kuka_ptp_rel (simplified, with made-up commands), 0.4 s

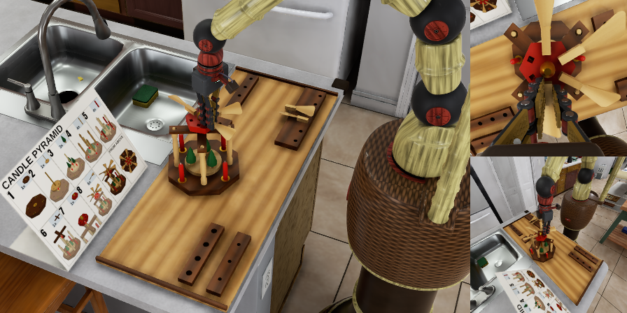R joints -5 13 32 90 -2 43 28, 604 40 233, 4 -3 -100, -37 -93 1, 11. Torso joints 424. Base. Camera 94 1247 1385, 24 -67 -70, -94 -34 0

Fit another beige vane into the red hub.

PTP_REL {A1 0.48, A2 0.78, A3 -0.55, A4 -0.88, A5 1.44, A6 1.91, A7 -1.06}
GRIP(0.4)
